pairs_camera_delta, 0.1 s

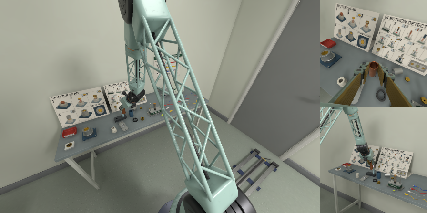R -340 9 983, -55 28 79, 64 -46 61, 33. Base. Camera 776, 0 -80 -61

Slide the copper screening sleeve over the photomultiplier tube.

position x=+50 y=-24 z=+10 rotation rx=+0.0 ry=+3.5 rz=+2.0 grip=-32 | base forward=+0 left=+0 turn_left=+0.0
